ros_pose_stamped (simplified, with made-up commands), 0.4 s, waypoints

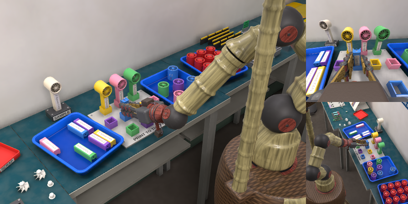R 437 363 872, 91 20 -37, 22 -97 1, 25. Base. Camera -565 781 1660, 72 -38 -58, -47 -88 -1
pose: {position: {x: 0.4370, y: 0.3629, z: 0.8722}, orientation: {x: -0.821, y: -0.094, z: -0.559, w: 0.060}}
gripper: {position: 0.0249}
base: {forward: 0.0000, left: 0.0000, turn_left: 0.000}

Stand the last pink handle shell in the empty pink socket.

pose: {position: {x: 0.4368, y: 0.3622, z: 0.8722}, orientation: {x: -0.821, y: -0.096, z: -0.559, w: 0.065}}
gripper: {position: 0.0399}
base: {forward: 0.0007, left: -0.0007, turn_left: 0.000}
